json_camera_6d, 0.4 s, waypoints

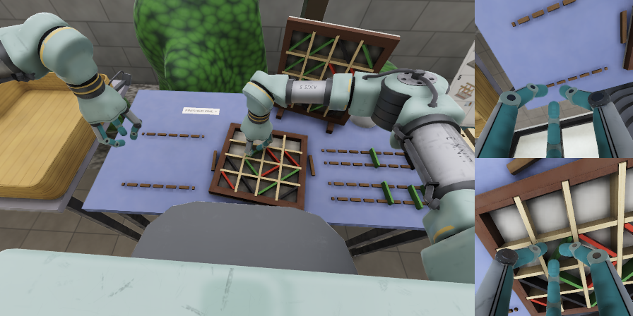R 55 -37 689, -2 52 85, 53 73 -43, 21, tips 0 -20 147, 15 9 146, -15 9 146. L -299 -59 541, 0 54 84, 99 -12 7, 21, tips 0 18 147, 17 -9 147, -16 -9 147. Base. Camera 600, 0 -54 -84
{"right": {"position": [0.055, -0.037, 0.689], "rotation": [0.850, -0.442, 0.287, 0.527, 0.730, -0.435], "gripper": 0.021, "thumb": [0.000, -0.020, 0.147], "index": [0.015, 0.009, 0.146], "middle": [-0.015, 0.009, 0.146]}, "left": {"position": [-0.299, -0.059, 0.541], "rotation": [-0.141, -0.831, 0.538, 0.990, -0.120, 0.074], "gripper": 0.021, "thumb": [0.000, 0.018, 0.147], "index": [0.017, -0.009, 0.147], "middle": [-0.016, -0.009, 0.147]}, "base": [0.000, 0.000, 0.000]}

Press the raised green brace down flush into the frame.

{"right": {"position": [0.057, -0.038, 0.686], "rotation": [0.847, -0.445, 0.290, 0.531, 0.727, -0.435], "gripper": 0.030, "thumb": [0.000, -0.020, 0.147], "index": [0.021, 0.013, 0.149], "middle": [-0.021, 0.012, 0.149]}, "left": {"position": [-0.299, -0.059, 0.542], "rotation": [-0.141, -0.831, 0.538, 0.990, -0.119, 0.075], "gripper": 0.021, "thumb": [0.000, 0.018, 0.147], "index": [0.016, -0.009, 0.147], "middle": [-0.016, -0.009, 0.147]}, "base": [0.000, 0.000, 0.000]}
